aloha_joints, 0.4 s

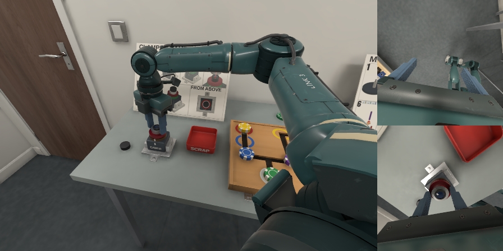R joints 104 45 -103 93 100 -87 122, 495 -227 943, 0 0 -100, -96 -27 0, 47. L joints -7 116 22 111 119 -93 29, 356 374 1073, 0 0 -100, 0 -100 0, 110. Torso joints 340. Base. Head -37 38. Camera 98 -52 1280, 62 -48 -62, -61 -79 0
[-0.120, 2.027, 0.390, 1.946, 2.084, -1.623, 0.508, 1.00, 1.816, 0.779, -1.800, 1.630, 1.743, -1.510, 2.126, 0.43, 0.340, 0.000, 0.000, 0.000, -0.654, 0.666]

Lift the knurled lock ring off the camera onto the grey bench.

[-0.120, 2.027, 0.390, 1.946, 2.084, -1.623, 0.508, 1.00, 1.816, 0.779, -1.800, 1.630, 1.743, -1.511, 2.139, 0.24, 0.340, 0.000, 0.000, 0.000, -0.651, 0.666]
